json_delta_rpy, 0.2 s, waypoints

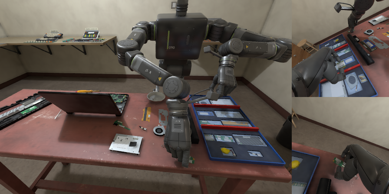R 715 -11 10, 4 25 -97, 98 -21 -1, 19, tips 16 23 106, 17 70 107, 6 43 74, -10 40 66, -21 39 60. L 448 133 76, 0 -26 -97, -100 -3 1, 12, tips 17 -27 107, 17 -65 108, 6 -44 67, -10 -42 60, -21 -40 54. Base. Camera 976 -107 399, -84 -10 -54, -11 99 -2

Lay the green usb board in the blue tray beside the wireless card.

{"right": {"position": {"x": 1.5, "y": -1.6, "z": -2.8}, "rotation": {"roll": 0.0, "pitch": -0.5, "yaw": -0.1}, "thumb": {"thumb_x": 0.4, "thumb_y": 0.5, "thumb_z": 0.0}, "middle": {"middle_x": 0.0, "middle_y": 0.1, "middle_z": -0.7}, "ring": {"ring_x": -0.1, "ring_y": 0.6, "ring_z": -0.8}, "little": {"little_x": 0.3, "little_y": 0.0, "little_z": 0.0}}, "left": {"position": {"x": 0.3, "y": -1.2, "z": 0.2}, "rotation": {"roll": 0.2, "pitch": 0.1, "yaw": 0.0}, "grip": 0.09, "thumb": {"thumb_x": -0.5, "thumb_y": -1.7, "thumb_z": -1.5}, "index": {"index_x": 0.6, "index_y": 3.9, "index_z": -2.0}, "middle": {"middle_x": 0.0, "middle_y": 0.0, "middle_z": 0.1}, "ring": {"ring_x": -0.1, "ring_y": 0.0, "ring_z": 0.0}, "little": {"little_x": 0.5, "little_y": 0.0, "little_z": 0.1}}}
